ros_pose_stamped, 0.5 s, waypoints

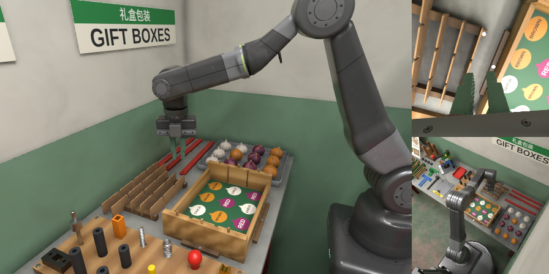R 626 46 145, -1 0 -100, -93 -38 1, 14. Base. Camera 291 637 499, 35 -85 -40, -92 -38 0
pose: {position: {x: 0.6256, y: 0.0462, z: 0.1451}, orientation: {x: 0.830, y: -0.558, z: -0.002, w: 0.003}}
gripper: {position: 0.0144}
base: {forward: 0.0000, left: 0.0000, turn_left: 0.000}

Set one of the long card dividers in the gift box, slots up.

pose: {position: {x: 0.7442, y: 0.1215, z: 0.0745}, orientation: {x: 0.694, y: -0.720, z: 0.001, w: 0.002}}
base: {forward: 0.0000, left: 0.0001, turn_left: 0.000}
